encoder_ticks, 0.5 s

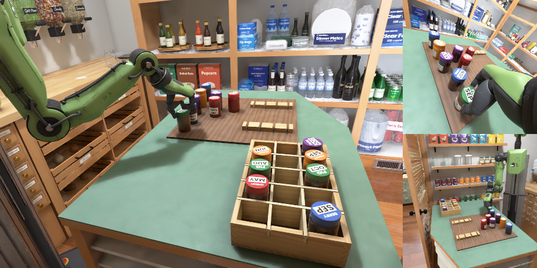R joints 5 -2 112 -79 10, 504 -134 974, 1 14 -99, 99 -14 0, 24, tips 15 20 124, 15 74 125, 7 43 73, -10 41 65. Torso joints 858. Base. Camera 204 -860 1293, 40 79 -46, 87 -48 -8
2104,2027,3318,1148,2163,24,15,20,124,15,74,125,7,43,73,-10,41,65,858,0,0,2048

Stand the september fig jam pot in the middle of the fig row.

2121,2035,3355,1097,2177,8,16,38,120,17,56,121,7,43,68,-10,41,60,859,0,0,2048
